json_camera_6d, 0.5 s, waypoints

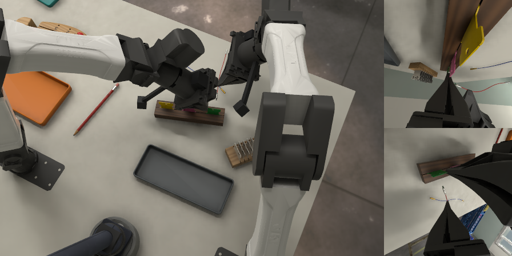R 68 -106 847, -51 10 85, -84 -23 -48, 0. L 26 -47 850, 70 36 62, 15 -92 36, 0. Camera 815, -4 -39 -92
{"right": {"position": [0.068, -0.106, 0.847], "rotation": [-0.148, 0.967, -0.207, -0.844, -0.233, -0.483], "gripper": 0.000}, "left": {"position": [0.026, -0.047, 0.850], "rotation": [-0.702, 0.160, 0.694, 0.151, -0.919, 0.365], "gripper": 0.000}}

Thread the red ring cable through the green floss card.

{"right": {"position": [0.066, -0.090, 0.854], "rotation": [-0.140, 0.971, -0.192, -0.844, -0.219, -0.490], "gripper": 0.000}, "left": {"position": [0.026, -0.048, 0.850], "rotation": [-0.708, 0.159, 0.688, 0.152, -0.917, 0.369], "gripper": 0.000}}
